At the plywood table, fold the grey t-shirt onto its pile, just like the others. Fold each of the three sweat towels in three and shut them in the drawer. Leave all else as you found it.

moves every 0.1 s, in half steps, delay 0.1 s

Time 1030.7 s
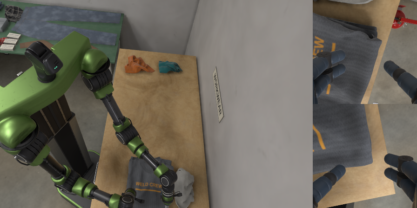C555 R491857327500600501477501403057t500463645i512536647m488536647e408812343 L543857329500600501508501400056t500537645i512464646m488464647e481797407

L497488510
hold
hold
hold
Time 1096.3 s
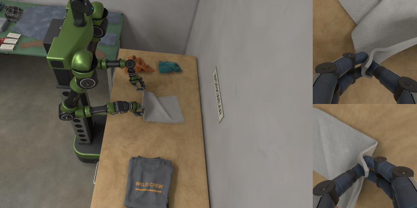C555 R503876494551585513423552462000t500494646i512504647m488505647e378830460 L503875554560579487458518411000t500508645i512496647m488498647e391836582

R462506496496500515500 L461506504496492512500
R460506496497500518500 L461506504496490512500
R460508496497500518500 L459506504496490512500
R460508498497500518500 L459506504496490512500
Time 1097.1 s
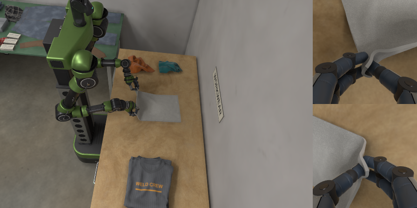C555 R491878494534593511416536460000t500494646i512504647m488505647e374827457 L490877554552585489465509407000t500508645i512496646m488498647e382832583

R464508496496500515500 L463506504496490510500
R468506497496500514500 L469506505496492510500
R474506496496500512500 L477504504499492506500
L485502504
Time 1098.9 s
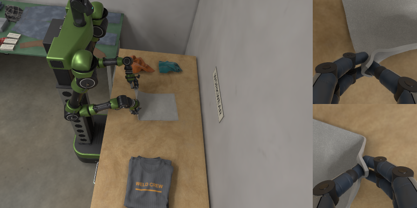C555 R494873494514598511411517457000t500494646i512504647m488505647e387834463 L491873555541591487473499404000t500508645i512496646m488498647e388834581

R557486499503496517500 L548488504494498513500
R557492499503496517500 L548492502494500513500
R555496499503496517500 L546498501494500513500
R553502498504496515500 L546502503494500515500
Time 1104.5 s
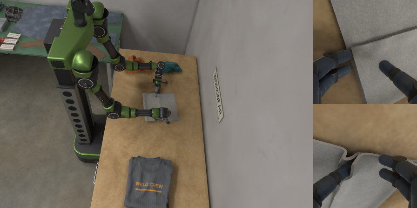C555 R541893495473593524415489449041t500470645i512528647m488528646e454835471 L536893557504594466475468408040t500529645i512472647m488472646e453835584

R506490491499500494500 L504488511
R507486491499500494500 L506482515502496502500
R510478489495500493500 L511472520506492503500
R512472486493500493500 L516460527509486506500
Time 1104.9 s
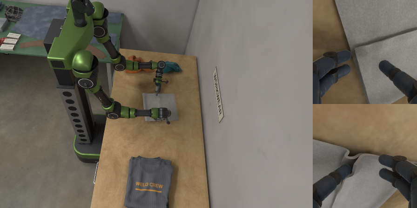C555 R542892494476594524414491449041t500470645i512528647m488528646e453835470 L537891559504594467476468408040t500529645i512472647m488472646e454835584

R519464485489500490500 L520456527511482506500
R522462487489500490500 L525456522513478506500
R528462492490500488500 L526460514513476506500
R529466497489500490500 L529462509513474506500
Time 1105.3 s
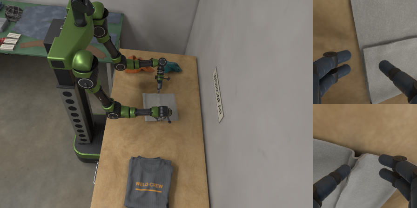C555 R545887492481596519414493449041t500470645i512528647m488528646e454835471 L540885563503596472485473405040t500529645i512472647m488472646e455835585

R533468499489500490500 L532466505511474506500
R534468501489500490500 L532468503511474506500
R536470504489500490500 L532472503512474504500
R538470504489500490500 L534474501512472504500
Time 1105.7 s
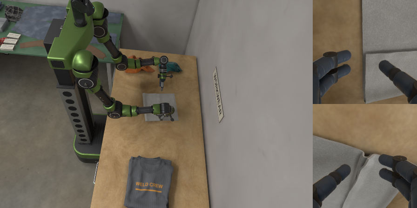C555 R550882491486598514414495450041t500470645i512528647m488528646e456834471 L546880565503598479500479402040t500529645i512472647m488472646e458834584

R541472507491500491500 L534476501512472504500
R543474507492500489500 L536480500510472504500
R539480508491500491500 L533486499510474504500
R533484507493500493500 L528492500508478501500
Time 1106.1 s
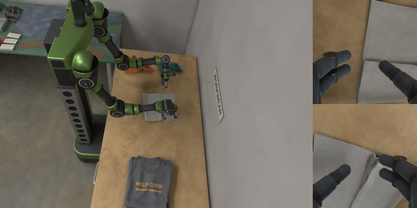C555 R557877492491599508414497450041t500470645i512528647m488528646e461832473 L551876565503599486515486402040t500529645i512472647m488472646e461832584

R521490505 L518494499504484501500
hold
hold
L498498500
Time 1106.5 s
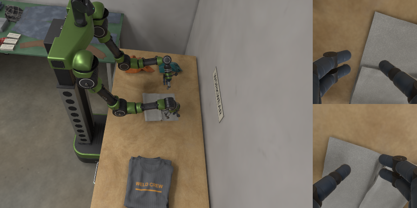C555 R562876493494600505413498450041t500470645i512528647m488528646e464830474 L555875565503599489526489404040t500529645i512472647m488472646e463831583

R498498500
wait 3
R500498500t500502500i500498500m500499500 L500500498502498500500t500498500i500502500m500501500
R502498502498500498500t500506498i500496499m500496499 L503500496502492500500t500494499i500505499m500504500
R507498505498502498500t500502500i500499500m500499500 L507500493504484503500t500498500i500502500m500501500
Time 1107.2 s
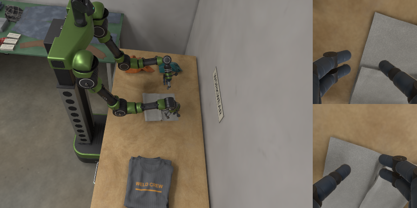C555 R562875493495600505413498450040t500471645i512528646m488528646e464830474 L555875565503599489526489404040t500529645i512472647m488472646e463831583

R511500508497502495500t500499500 L512500490504476503500t500501500i500499500
R517502511497504495500 L516502486505468505500i500498500
R518504513497504495500 L519504485507462505500
R520506513497504495500 L521508483507460505500
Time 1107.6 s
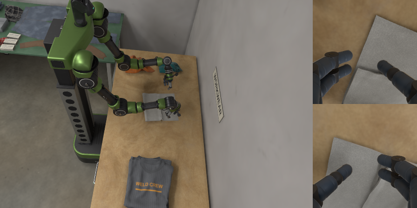C555 R564876494496600504413499451037t500472645i512526646m488527646e465830474 L557875564503600492537491407037t500528645i512473647m488473646e463831582

R518508513496504497500 L521510483508460503500
R518512513496504497500 L519512485506462503500
R516514513496504497500 L517514484506464501500
R514514512497504495500 L516516486506464501500
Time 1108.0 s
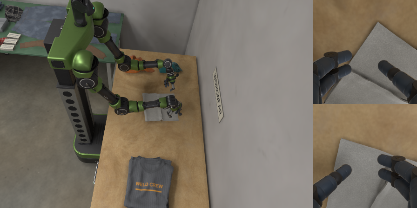C555 R567877496498600502412499453038t500472645i512527646m488527646e467829476 L561877562501600496557496418038t500528645i512473646m488473646e464831580

R515514510 L516516486506466501500
R513516510499502496500 L516518486504466501500
R513518510498502498500 L514518488504468501500
R511520510 L512520488502470500500
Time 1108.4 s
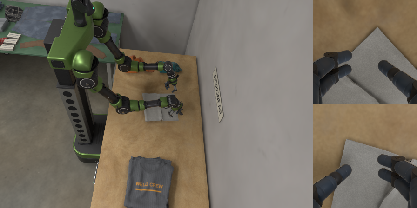C555 R570880498500600501411500455038t500472645i512527646m488527646e469827477 L564880560500600499572499430038t500528645i512473646m488473646e465830578

R509520507498504498500 L512520490502472500500
R507522507 L512522490500472498500
R507524507500504500500 L509526491500474498500
R507528507 L509530491500474498500
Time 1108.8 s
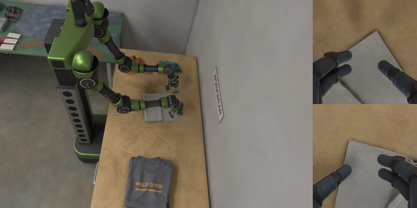C555 R572883499500600500410500456038t500472645i512527646m488527646e470827478 L566884558499600500582501443038t500528645i512473646m488473646e466830576

R505532507500502500500 L507534493500476500500
R501536504 L507534493500482500500
R499534504500502498500 L503534494500488500500
R500530502 L500530498
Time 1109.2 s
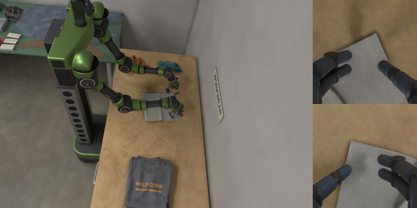C555 R573889500500600500410500457038t500472645i512527646m488527646e472825479 L568889557499600500589500455038t500528645i512473646m488473646e466829575

R500526502 L498528500500496498500
R498524500 L498524500
R498520500 L498520500
R498514500 L498514500
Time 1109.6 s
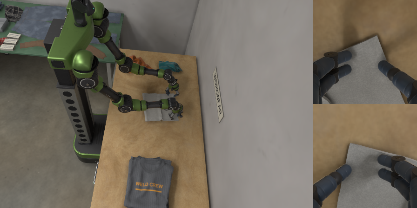C555 R574894501501600500409501458038t500472645i512527646m488527646e472825479 L568894556500600500591500458038t500528645i512473646m488473646e467829575

R500508500
L498502500
L498502500
hold
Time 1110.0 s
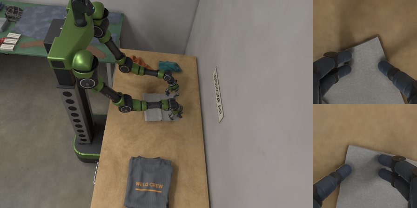C555 R574896501501600500409501458038t500472645i512527646m488527646e473825479 L568896556500600500591500458038t500528645i512473646m488473646e467829575

hold
R496502499t500503500i500496500m500497500 L496502501t500496500i500504500m500504500
R492502497t500504500m500496500 L494502501
R490502496i500495500 L491502503t500496500i500504500m500504500
R490502496t500504500i500496500m500496500 L491502503t500496500i500504500m500504500
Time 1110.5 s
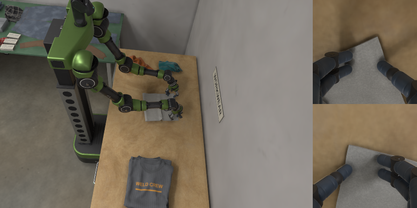C555 R573896501501600500409501458034t500474645i512525646m488525646e473825479 L568896556500600500591500458034t500526645i512475646m488475646e467829575

R490502496t500504500i500496500m500496500 L491502505t500495500i500504500m500504500
R490502496t500504500i500496500m500496500 L491502505i500504500m500504500
R490502496t500504500i500496500m500496500 L491502505t500495500i500504500m500504500
R492502497t500504501i500496501m500496501 L491502503t500495500i500504500m500504500
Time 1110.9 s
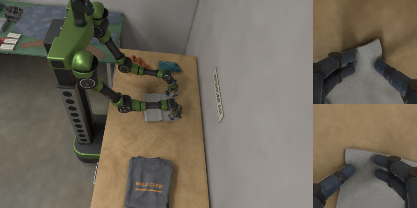C555 R572896500501600500409501458026t500478645i512520646m488521646e472826479 L567896557500600500591500458025t500522645i512479646m488479646e466830575

R490502496t500504501i500496501 L491502503t500495500i500504501
R490502496t500505500i500496500m500496500 L491502505t500495500i500504501m500504501
R491502494t500506500i500495500m500495500 L489502504t500495500i500504500
R491502494t500507499i500495500m500495500 Lt500494500i500506500m500504501
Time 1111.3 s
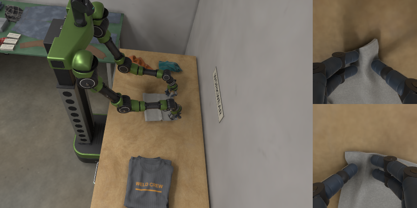C555 R571896500501600500409501458018t500481646i512516647m488517647e470826478 L566896557500600500591500458017t500518646i512483647m488483646e465830575

Ri500495500m500495500 L491504503t500494500i500505500m500505500
Rt500506500i500495500m500495500 Lt500494499i500505500m500505500
Rt500505500i500495500m500495500 Lt500493499i500506500m500505500
Rt500506500i500495500m500495500 Lt500493499m500505500
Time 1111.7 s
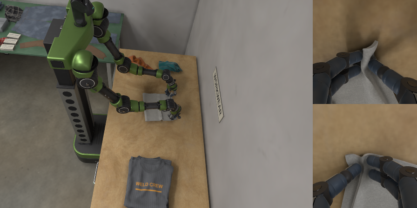C555 R571896500501600500409501458006t500487646i512510647m488511647e469827478 L565896557500600500591500458007t500513646i512489647m488488647e464831575

Rt500507499i500495500m500495500 Lt500499500i500506500m500505500
Rt500502499i500495500m500495500 Lt500499499i500507499m500506499
Ri500494500m500494500 Li500507499m500506499
Ri500494499m500493499 Li500507499m500506499
Rt500508497i500495498m500495498 L500504502i500502499m500506500
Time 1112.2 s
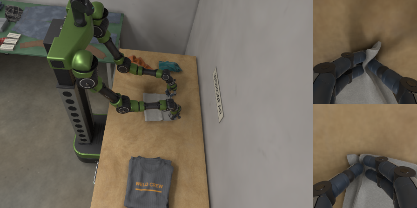C555 R570895500501600500409501458000t500489647i512505647m488506648e469827478 L565896558500600500591500458003t500513646i512494648m488493647e464831575

Rt500520491i500488493m500487493 Lm500506499
Rt500529484i500481489m500480489 Lt500487494i500510495m500509495
Rt500531481i500479487m500478487 Lt500477488i500519491m500516491
Rt500529482 L498504502t500470482i500525487m500522487
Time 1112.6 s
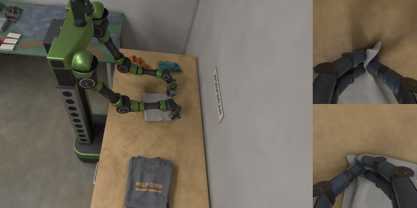C555 R571895500501600500409501458000t500490646i512503647m488504647e470827478 L565896558500600500591500458001t500513646i512494647m488496647e464831575

Ri500479488 Lm500521488
Rm500480488 Lt500471483i500523487
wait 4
R496500497 L496500501
R494498497 L494498501
R490492498 L491494503
R486486498 L488488502
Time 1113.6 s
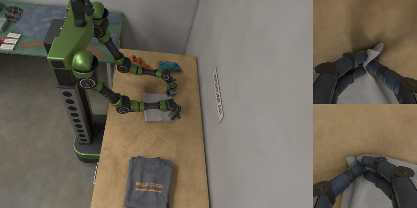C555 R570895499501600500409501458000t500491645i512503646m488503646e469827478 L565896558500600500591500458000t500512645i512496647m488496646e463831575

R482480497 L482478501
R478474497500500498500 L476472500500500498500
R474468496501500496500 L472468500501500496500
R470466495499500496500 L469466501501500496500
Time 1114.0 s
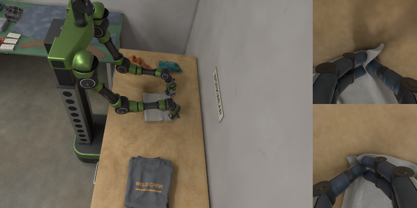C555 R568893499501600500409501458000t500491645i512503646m488503646e466829477 L563893558500600500591500458000t500512645i512496647m488496646e461832576

R468464497499500494500 L467466501501500494500
R466464497499500494500 L465464501501500494500
R462460496499498492500 L460462500501502492500
R456458495500498490500 L456456499500502490500
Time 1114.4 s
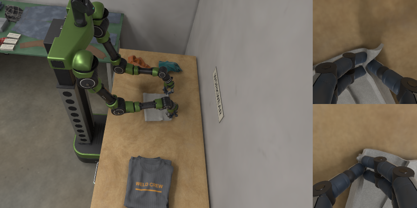C555 R564888499504600500409504458000t500491645i512503646m488503646e460832477 L558888558503600500591497458000t500512645i512496647m488496646e454835576

R452456494500496488500 L452454498500504486500
R450456496498496486500 L448456498501504484500
R450464496499496484500 L448464498501504484500
R452474496499496484500 L450472498501504484500
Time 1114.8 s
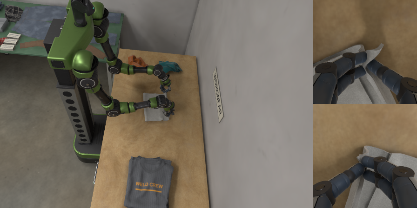C555 R557881498511599500411510456000t500491645i512503646m488503646e450836475 L551881557510599500589491456000t500512645i512496647m488496646e445838577

R456488495499496484500 L454486499501504484500
R460500496499496484500 L458500499501504484500
R460510496498496486500 L460512500502504486500
R462518496498496486500 L462520500502504486500
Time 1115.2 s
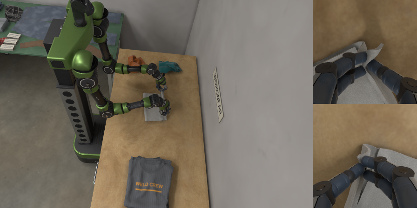C555 R550878497520598500413517454000t500491645i512503646m488503646e439839474 L544878556519598500587483454000t500512645i512496647m488496646e434840578

R464524496498496486500 L462524498500504486500
R464528496501496484500 L464528498501504484500
R466530497500496486500 L464528498501504484500
R466528497498498486500 L466526499500502486500
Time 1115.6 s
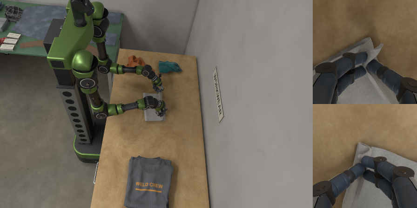C555 R544881497527596500416524452000t500491645i512503646m488503646e430840472 L538882556527596500585477452000t500512645i512496647m488496646e424841580

R468526497498498488500 L466526499502502488500
R470524497498498488500 L468526499500502488500
R470524497500498488500 L468526499502502488500
R472524498500498488500 L470524499500502488500
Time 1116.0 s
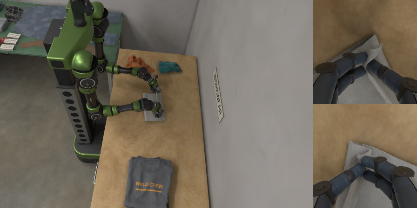C555 R539886497534594500418530451000t500491645i512503646m488503646e421841470 L533886556534594501582471451000t500512645i512496646m488496646e415841582

R474522498500498490500 L472522500502502490500
R478520499499500492500 L476518500499502492500
R484514497499500494500 L482514499501500494500
R490510498 L490510500
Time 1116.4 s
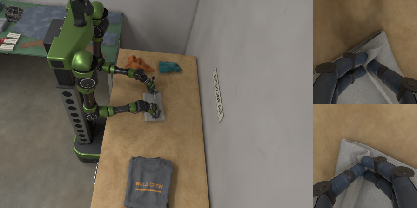C555 R535889496539592500420534450000t500491645i512503646m488503646e415841469 L529889555539592500580467450000t500512645i512496646m488497646e409840583

L494506501500500498500
Li500522488
hold
hold
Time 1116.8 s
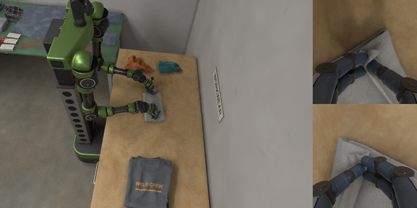C555 R534890496541591500421535450000t500491645i512503646m488503646e414841468 L528890555540591500579465450000t500511645i512497646m488497646e407840584

hold
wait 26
R492500499499498496500 L494500501501500496500
R486500498499498494500 L489500502501500494500
R478502497499498492500 L484500501501502492500
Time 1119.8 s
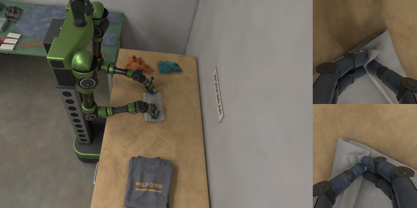C555 R534890496541591500421536450000t500491645i512503646m488503646e413841468 L528890555541591500579465450000t500511645i512497646m488497646e407840584

R474500496500498490500 L479500503502502490500
R474500496498498489500 L477500502502504490500
R472500496498496489500 L477500502502504488500
R476500496498496489500 L480500501502504490500
